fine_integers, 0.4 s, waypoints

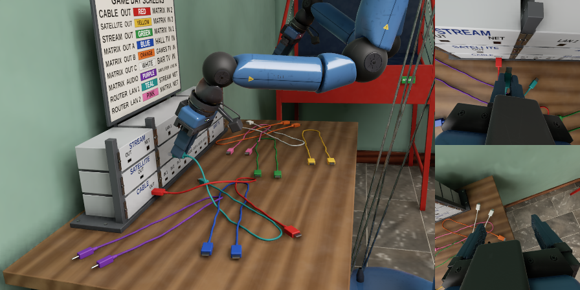R 482 -419 253, 57 -10 -82, -17 -99 0, 94. L 573 383 130, 52 -8 -85, -16 -99 0, 14. Base. Camera 168 1279 446, 31 -90 -30, -95 -31 -6
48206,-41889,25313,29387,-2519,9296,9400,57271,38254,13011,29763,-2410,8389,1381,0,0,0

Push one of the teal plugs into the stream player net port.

48244,-41894,25291,29387,-2521,9288,9400,59805,40123,15136,30242,76,8572,0,0,-3,3
